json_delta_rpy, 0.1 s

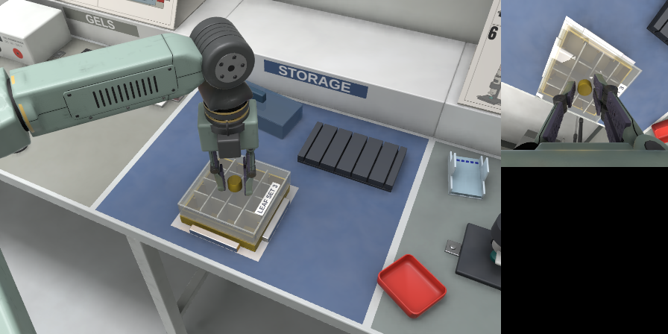R 693 -27 73, 0 0 -100, 24 -97 0, 31. Base. Camera 204 -180 676, 64 16 -75, 20 -98 -4

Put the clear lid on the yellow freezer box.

{"arm": {"grip": 0.29}}
